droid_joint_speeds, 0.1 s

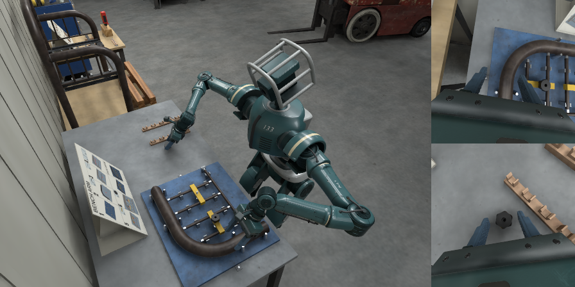R joints 70 82 -87 127 -138 73 85, 429 -393 36, 50 -28 -82, -49 -87 0, 60. L joints 70 82 -62 126 -108 72 40, 453 329 151, 55 -6 -83, -10 -100 1, 68. Torso joints 364. Base. Camera 766 785 1100, -35 -66 -67, -87 49 -1

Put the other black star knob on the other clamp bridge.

[-0.10, -0.04, -0.06, -0.08, -0.13, -0.11, 0.07, 0.45, 0.00, 0.00, 0.00, 0.00, 0.00, 0.00, 0.00, 0.39, 0.000, 0.000, 0.000, 0.00]
